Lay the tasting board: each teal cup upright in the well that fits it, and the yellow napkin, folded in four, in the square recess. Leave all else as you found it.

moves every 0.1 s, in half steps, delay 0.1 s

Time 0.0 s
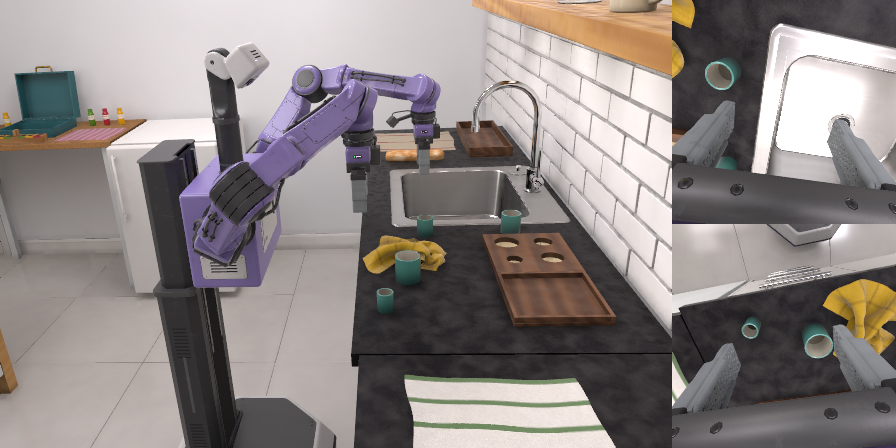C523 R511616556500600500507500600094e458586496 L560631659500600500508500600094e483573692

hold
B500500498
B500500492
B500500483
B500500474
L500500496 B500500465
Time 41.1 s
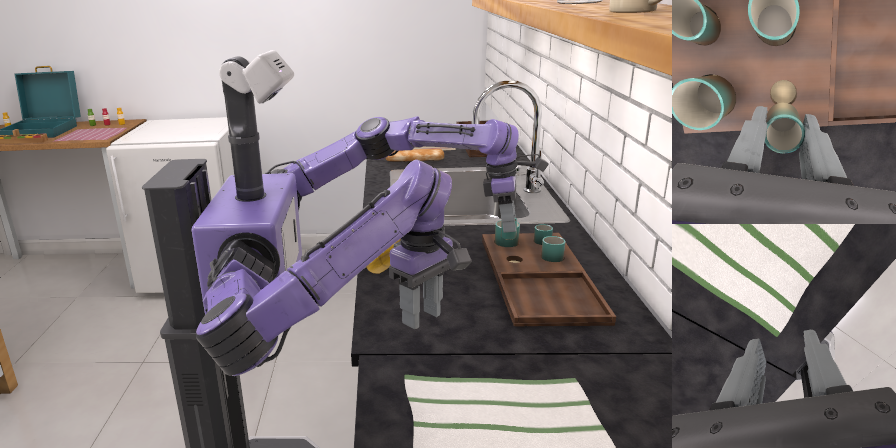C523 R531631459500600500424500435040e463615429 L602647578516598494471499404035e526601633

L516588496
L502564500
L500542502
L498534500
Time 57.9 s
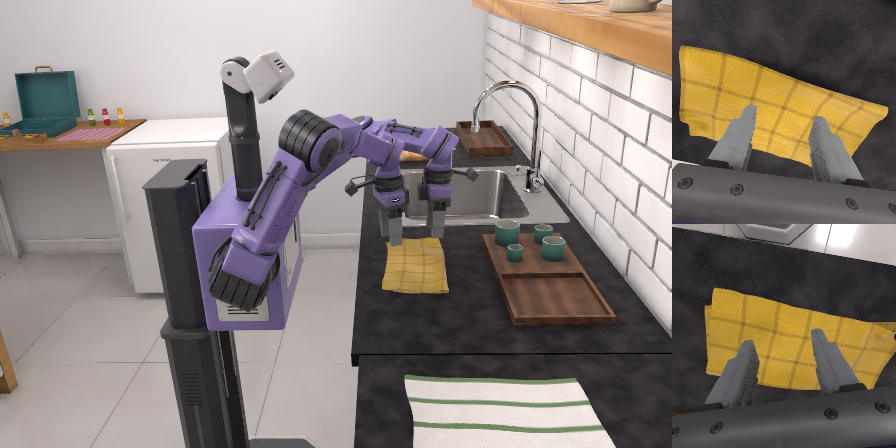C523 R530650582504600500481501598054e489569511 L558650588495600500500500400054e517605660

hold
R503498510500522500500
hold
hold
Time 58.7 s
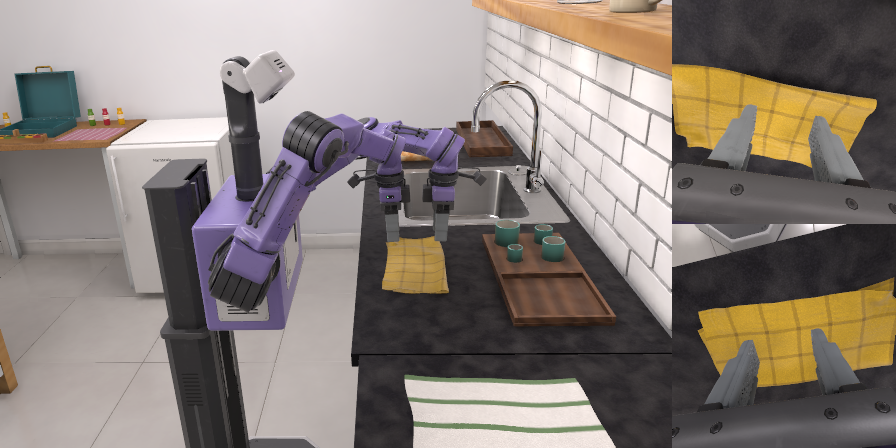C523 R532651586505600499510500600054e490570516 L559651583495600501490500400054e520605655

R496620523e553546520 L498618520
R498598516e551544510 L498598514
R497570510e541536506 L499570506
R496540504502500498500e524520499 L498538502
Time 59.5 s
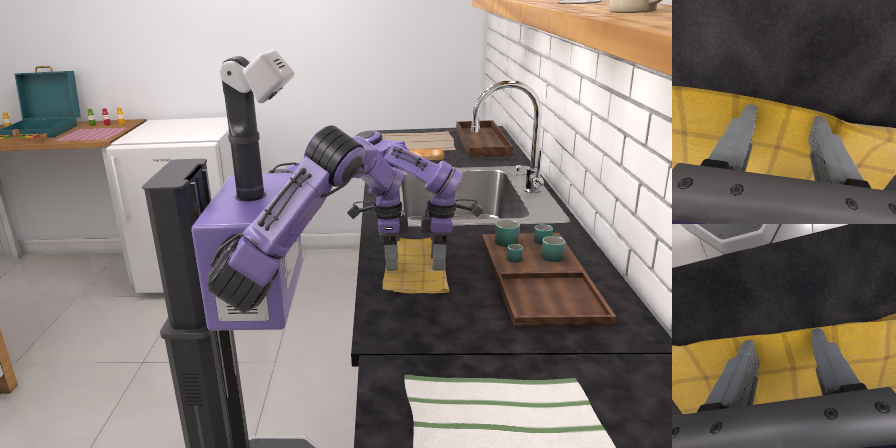C523 R531671589505600500510499600054e499578520 L559671586495600501490500400054e521615659

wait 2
L500504500
R500506500500500500490 L500506500500500500490
R500506500500500500490 L500506500500500500490
R500506500500500500490 L500508500500500500490
R500506500500500500490 L500508500500500500490
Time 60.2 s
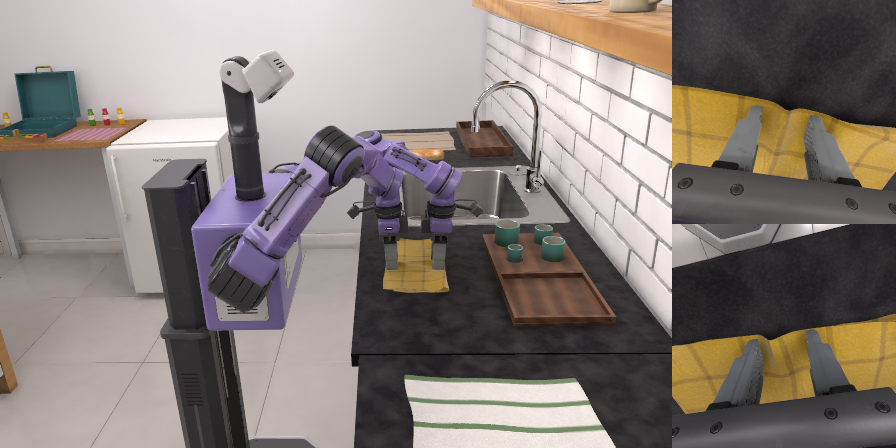C523 R531671589505600500510500600044e499579520 L559671586495600501490500400034e521615660

R500508500500500500490 L500508502500500502490
R500508500500500500490 L500508502500500502490
R502508500500500500490 L500508502500500502490
R502506500500500500490 L500508500500500502490
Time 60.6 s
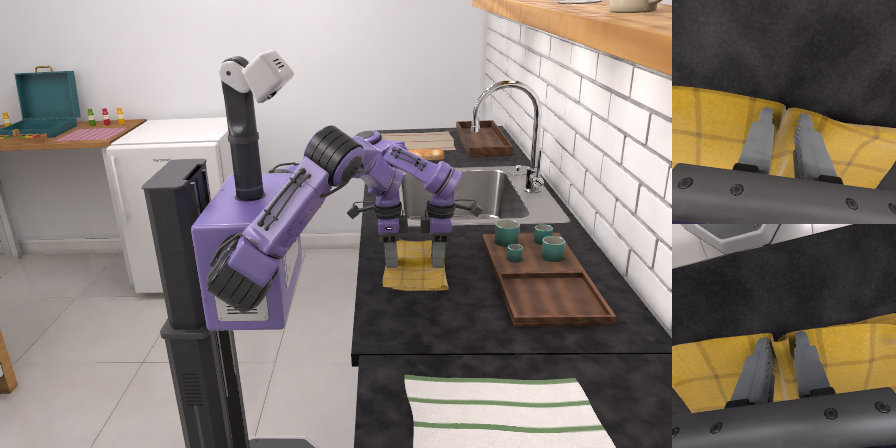C523 R531671589505600500510499599017e499579520 L559671586495600501490500400024e521615660

R502506500500500500492 L500510502500500502490
R502508500500500500493 L500510502500500502493
R502508500498500500494 L500508502500500502493
R502508500498500500494
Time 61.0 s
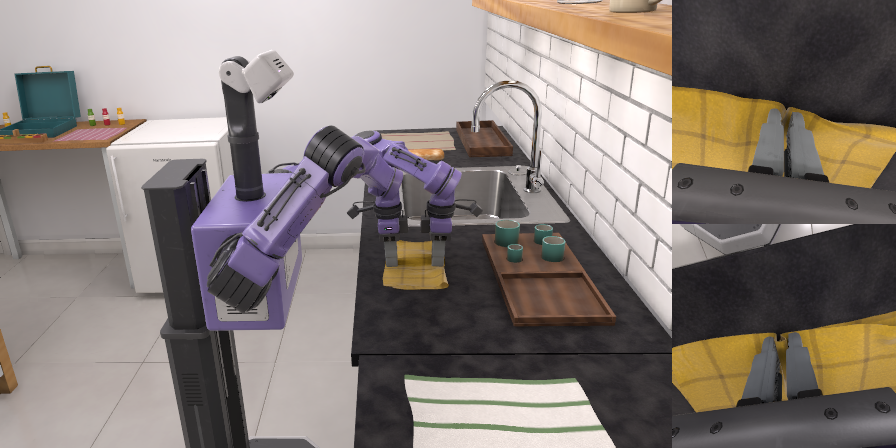C523 R531671589506600500510499599011e499579520 L559671586495600500490500400009e521615660

R502506500498500500494
hold
R502508500500500500500
hold
hold
R502506500
hold
hold
hold
R502508500
hold
R502506500
hold
hold
R502508500
hold
hold
R502506500
hold
hold
R502508500
hold
hold
R502506500
hold
hold
R502508500
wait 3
R502506500
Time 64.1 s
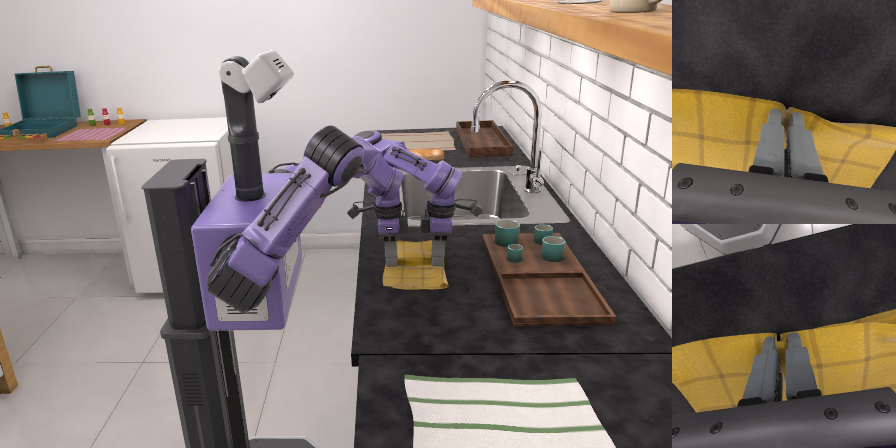C523 R531671589505600500510499599011e499579520 L559671586495600500490500400009e521615660

hold
hold
R502508500
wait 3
R502506500
hold
hold
R502460500500500496500 L500464502500500504500
R502414500497500492500 L500418502501500508500
R502370500499500488500e453456475 L500374500501500512500
R500348498497500488500e451454473 L498348498501500512495
R503350490497494488500e459462472 L500348496501496512500
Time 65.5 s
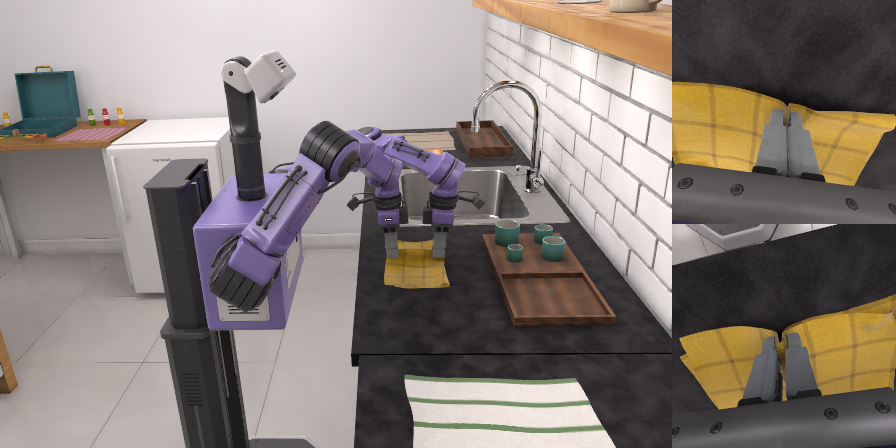C523 R532662589508600500510500599011e495575519 L559663587492600500491500400005e521611659

R514360482495488489500e467468471 L510360495497490510500
R533386466491474491500 L527386491493476509500
R550414446487458491500 L543414485489460505500
R572444424483440494500 L560444479484442502500
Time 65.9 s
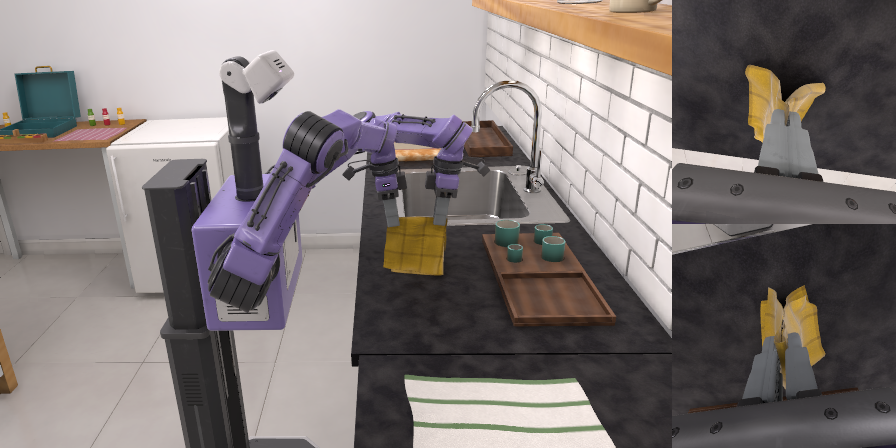C523 R533641587514599498505501600011e490570514 L560642586486599499495499400003e519600654

R588468406479428494500 L573468472480430498500e508498481
R603484396477424492500 L585482467477424494500e510508485
R611492393477424490500 L588490462477422490500e512512485
R617494393476426486500 L590492456476424486500
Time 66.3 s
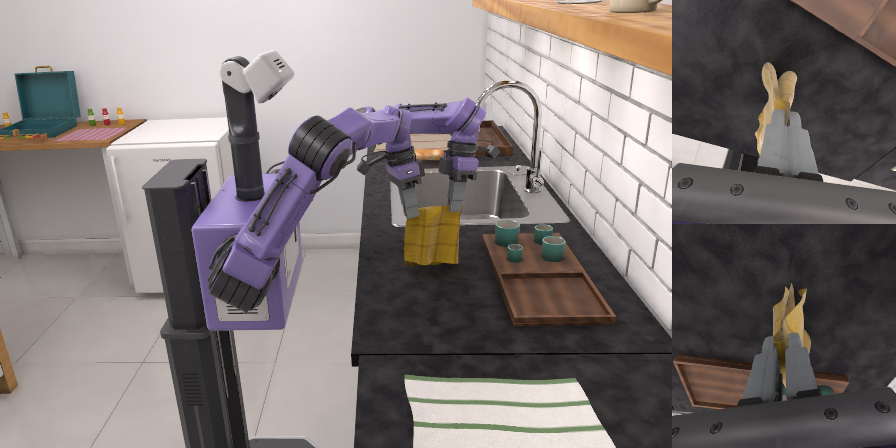C523 R544634575519598495473510596011e494571505 L569634582488598487526490404003e519597650

R621492394476428485500e544542425 L589492450476428485500
R625492394476430483500e542544427 L589492446478430482500
R627492395478434482500e540548427 L588492444478432480500
R630494397480436480500e537552430 L588492442480434480500
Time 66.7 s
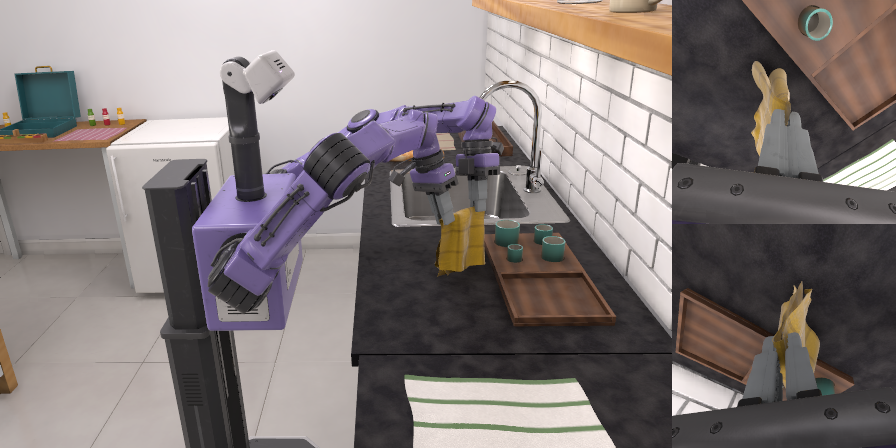C523 R562632560528596492441523577011e501577494 L582633576502596473558477422003e521598646

R630492401481436478500e533554430 L588492440481436478500
R632492403483438476500e531558432 L588492436483438476500
R633492407487440475500e527562435 L587490432485438473500
R635492407489442473500e525564439 L587490430487440473500
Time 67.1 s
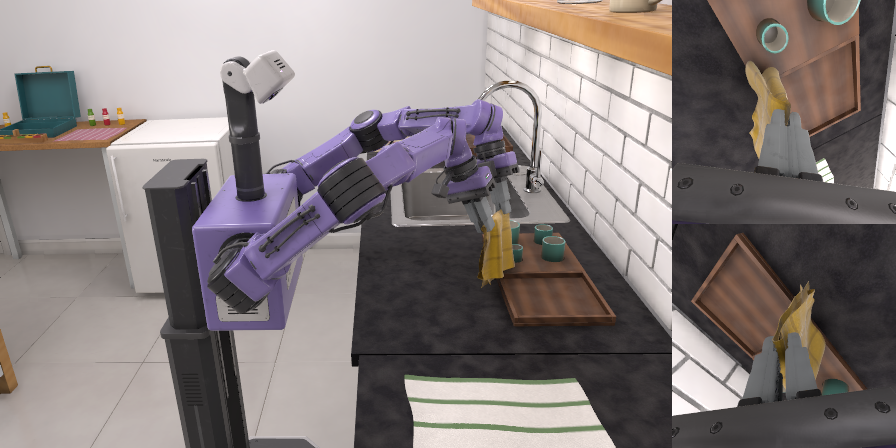C523 R581631545539592494422536551010e506585483 L595632567521592468577464448003e523597640

R635492411491442473500e524566447 L585492428489442471500
R637492414491446469500e523566457 L589492432489446469500
R640494420490450463500e525564467 L594494435490450463500
R644498434489460455500e524562479 L609498446489460455500
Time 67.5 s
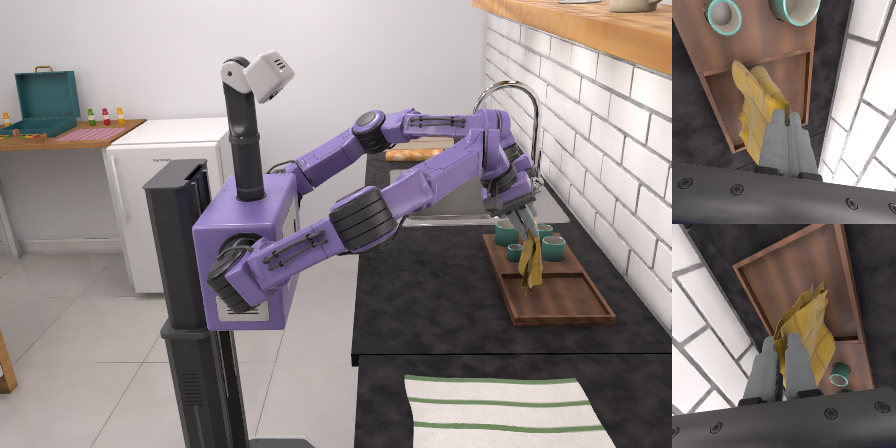C523 R601630532551586503416549525010e510594475 L608631557542587473584451475003e524595629

R649502447490470445500e525558491 L622504456490470445500
R655508465491482433500e526556503 L639510469489482433500
R654512477492492426500e530554517 L645514480490490427500
R631524488493496434500e526550521 L627526488493496434500
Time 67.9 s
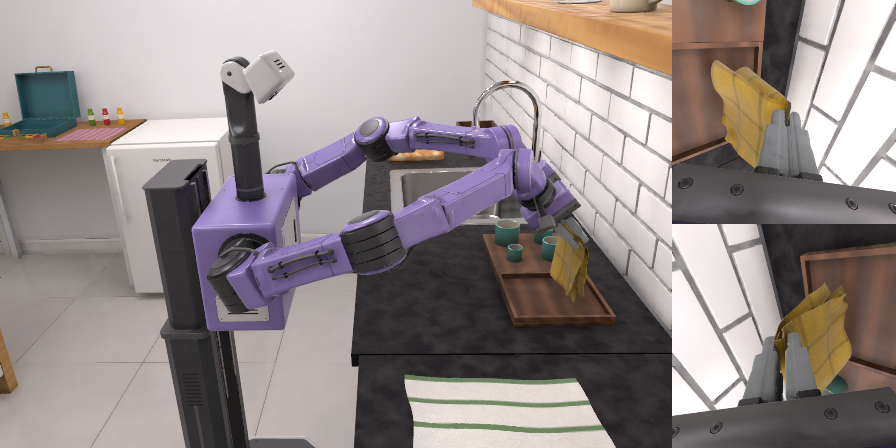C523 R622631522569572510427568507010e514603473 L625631550566572478573432493003e526598616

R594536494495498450500e522544518 L592538492497500452500
R528544501498498478500 L528546497500502478500
R468546505502500504500 L468550502502502504500
R418544509504500522500 L418548507502500522500
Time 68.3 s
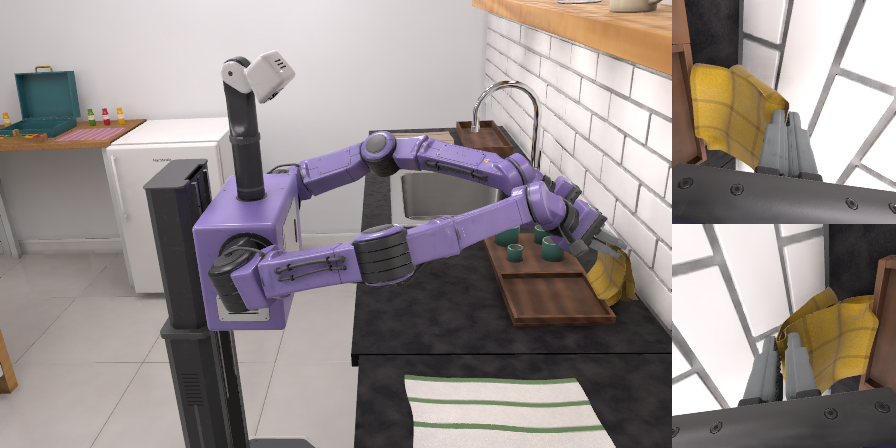C523 R639636520586551509449586503010e518610476 L641636548583551478551414497003e528605611

R389542512504500534500e470482445 L388546510504500534500
R381554513504500540500 L380556511504500540500
R383568513505500542500 L384570511505500542500e488470552
R392578510504500536500 L392582510504500536500e491480545
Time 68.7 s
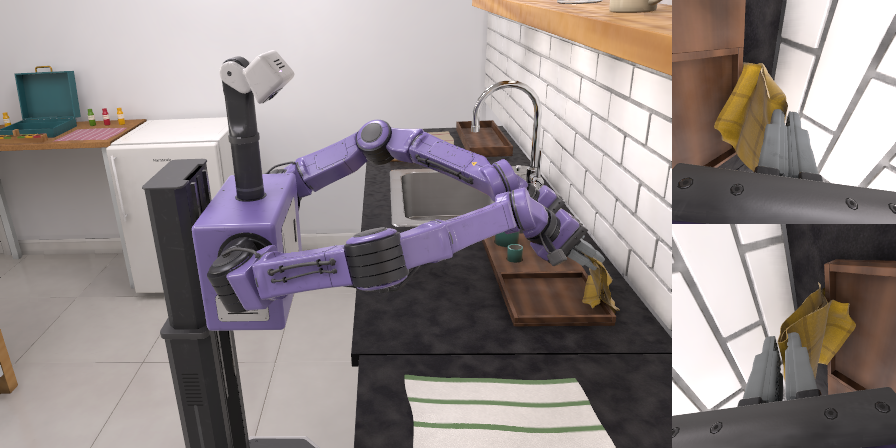C523 R626642522579560509439579504010e514608468 L628642549577560478561421496003e526598618

R403580511503500528500 L402584509503500528500
R409578510502500518500 L408580508
R415574509 L414574507
R416572507 L416572507
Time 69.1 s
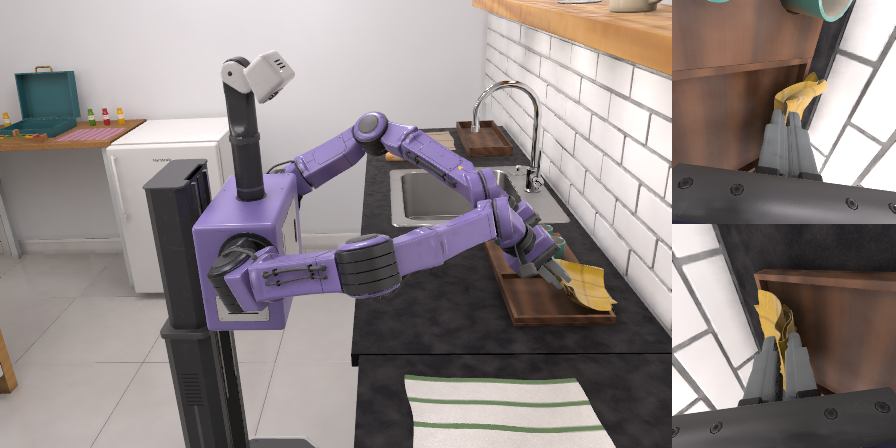C523 R611654523569572510428569505010e510608462 L614654550566572479573432495003e524595624

R422566507e480512466 L422568507e487480513
R442550506 L442552506e493488509
Le497496506
hold
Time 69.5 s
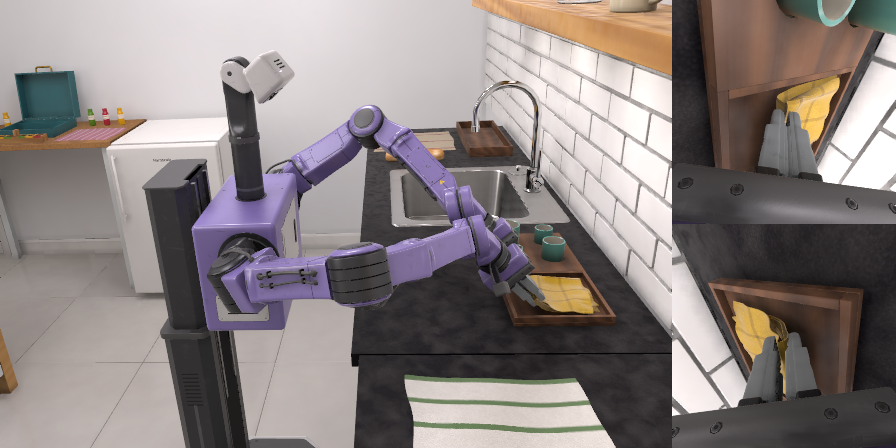C523 R600664524568573511426568505010e507609457 L602664551565573479574433495003e522591626

L494506501
R498502500
hold
R498500500500500500510 L500498500500500500514
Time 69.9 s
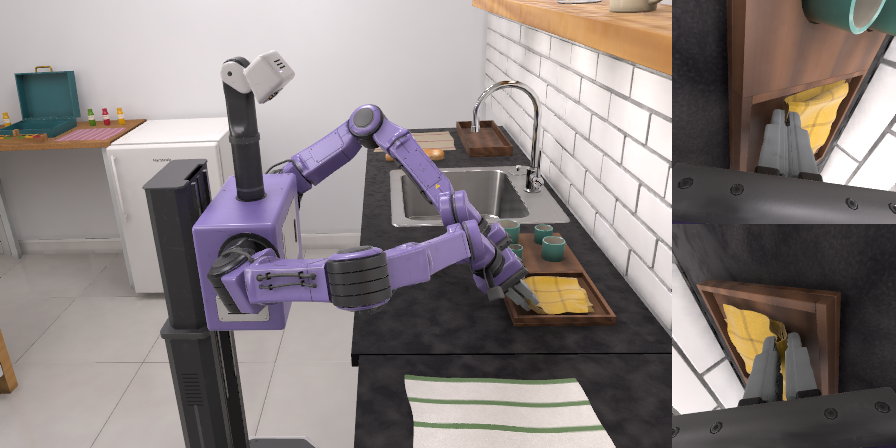C523 R598665524567573511426567506010e507609456 L600666551565573479574433494003e521591626

R500496500500500500507 L500496500
R498490500 L498490500
R484472498 L484472504
R465450494 L467452512
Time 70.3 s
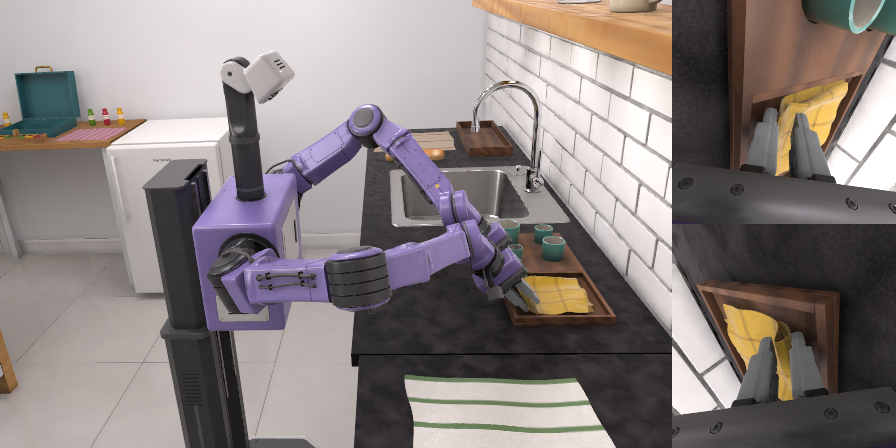C523 R598665524567573511426567505017e506609456 L600666551565573479574433494017e521591626

R450430485 L454430521
R443412478500500500523 L447414530500500500523
R444396464e443470458 L450396544e449454568
R446382452e437474455 L454382557
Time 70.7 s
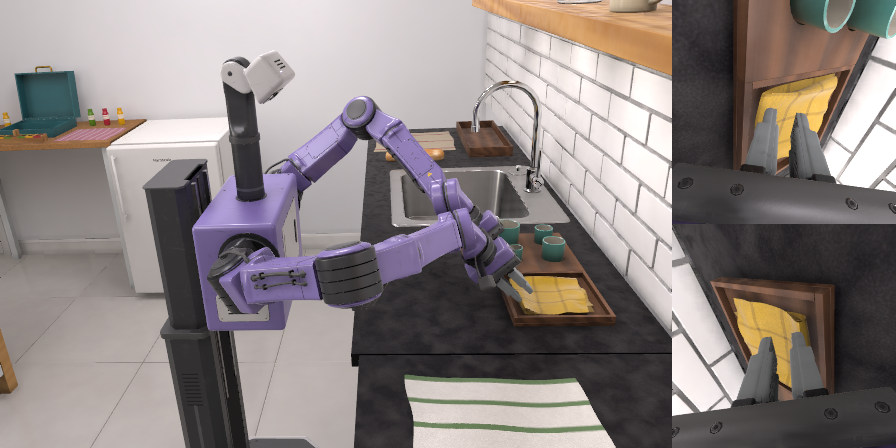C523 R592657522568573511426567506022e502605453 L595657554565573479574433495025e517585630

R449372441e432480453 L459372567
R451366435 L460366573
R448364433 L460364573
R453370435 L461370571
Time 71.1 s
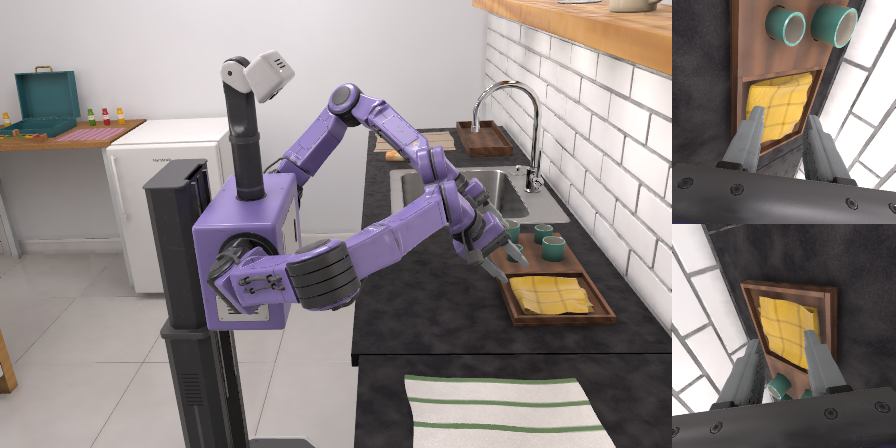C523 R585639515568573511426567506040e492602446 L588640562565573479574433495040e508579642

R464402452 L472402553
R479440470 L481440532
hold
hold
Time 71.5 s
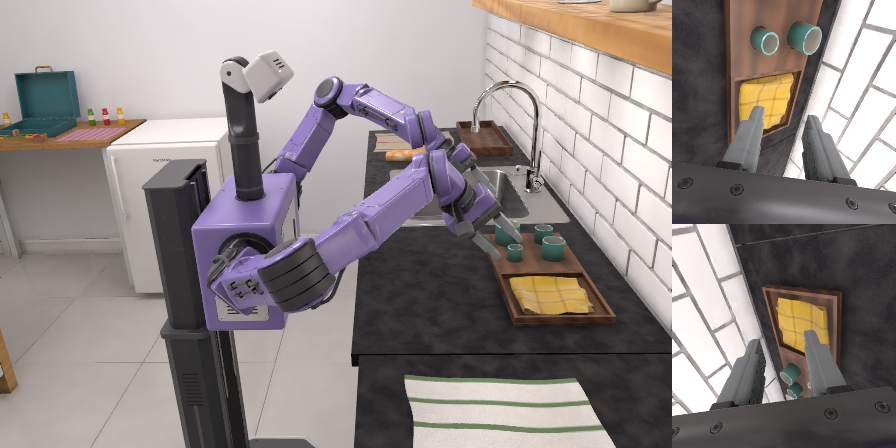C523 R578623507568573511426567506040e484599442 L583623571565573479574433495040e500576651

hold
hold
hold
hold
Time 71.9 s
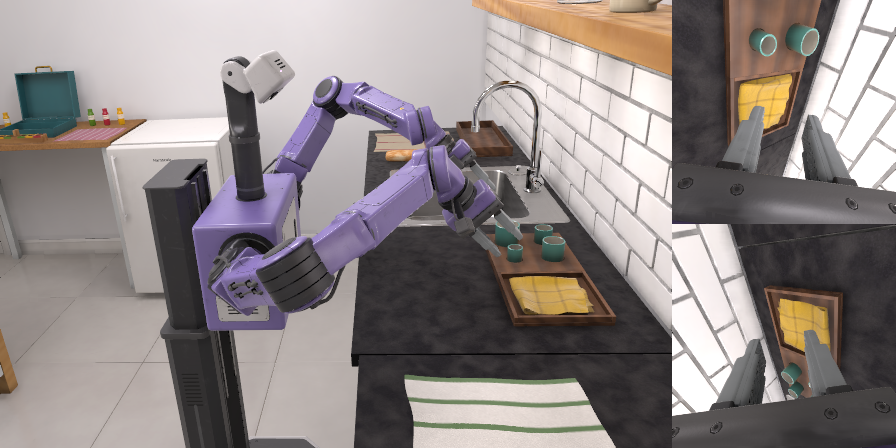C523 R578622506567573511426567506040e483599442 L583622572565573479574433494040e499576652

hold
hold
hold
hold
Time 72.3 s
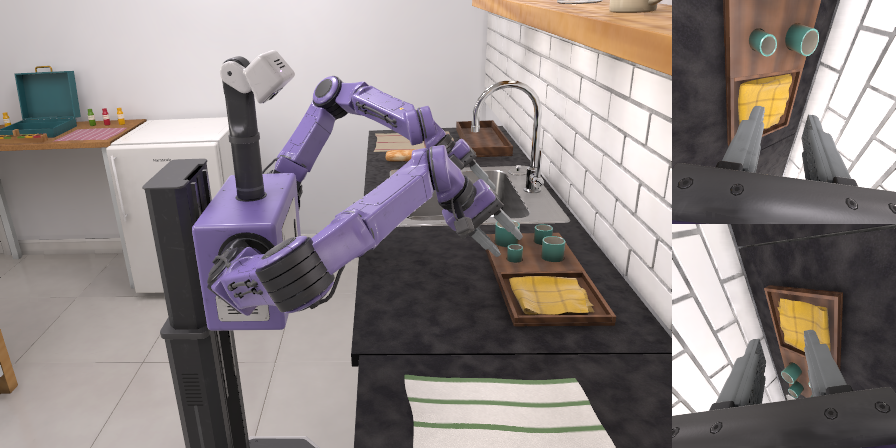C523 R578622506567573511426567506040e483599442 L583622572565573479574433494040e499576652

hold
hold
hold
hold
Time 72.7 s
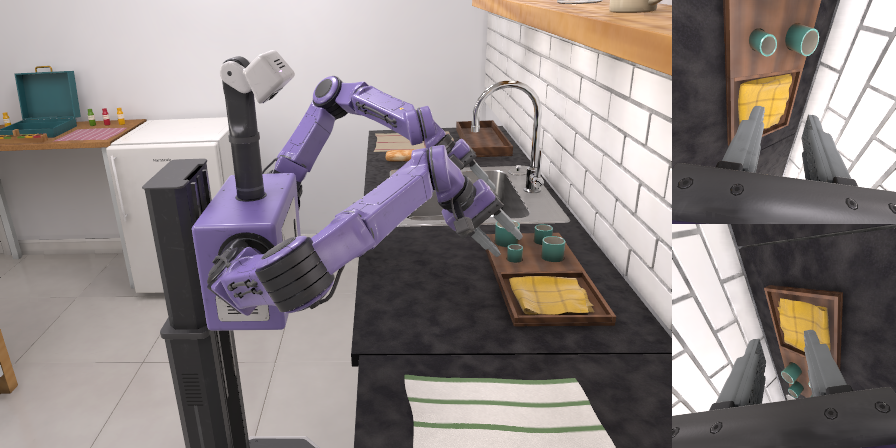C523 R578622506567573511426567506040e483599442 L583622572565573479574433494040e499576652

done
